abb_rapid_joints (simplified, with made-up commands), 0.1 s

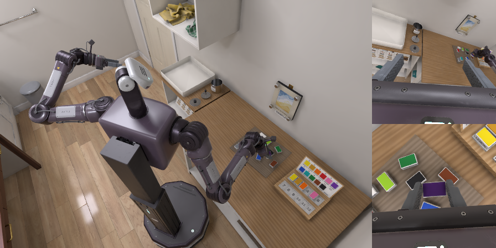R joints -22 26 19 105 -2 -72 -116, 387 -535 80, 22 -51 -83, -92 -40 0, 44. L joints 87 121 -57 121 -53 54 -78, 371 368 542, 57 -66 -48, -56 -75 36, 110. Torso joints 809. Base. Camera -377 -484 1260, 53 34 -78, 41 -90 -11
T_ROB_R: MoveAbsJ [-22.2,25.7,18.8,104.9,-2.1,-71.8,-116.1], v10, fine, tool0;
T_ROB_R: g_MoveTo 44.0;
T_ROB_L: MoveAbsJ [87.4,121.3,-56.5,120.7,-53.4,54.2,-77.7], v10, fine, tool0;
T_ROB_L: g_MoveTo 110.0;
Set_torso [808.9];
Set_base [0.0,0.0,0.0];

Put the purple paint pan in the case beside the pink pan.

T_ROB_R: MoveAbsJ [-20.9,24.8,25.6,100.6,-2.8,-73.1,-114.6], v400, fine, tool0;
T_ROB_R: g_MoveTo 39.1;
T_ROB_L: MoveAbsJ [87.3,121.2,-56.3,120.6,-53.5,54.2,-77.6], v10, fine, tool0;
Set_torso [807.9];
Set_base [0.0,0.1,0.0];
